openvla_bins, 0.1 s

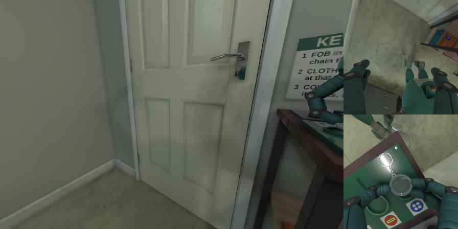R 315 24 197, -11 97 20, -45 -23 86, 37, tips 0 -28 130, 12 27 131, -12 26 130. L -182 -222 166, 0 97 25, 99 4 -16, 126, tips 0 75 145, 12 -74 147, -12 -74 147. Base. Head 10 15. Camera 99, 0 -97 -25

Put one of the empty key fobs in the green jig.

130 128 131 128 128 128 44 128 128 128 128 128 128 128 128 128 128 128 128 128 128 128 255 128 128 128 128 128 128 128 128 128 128 128 128 128 128
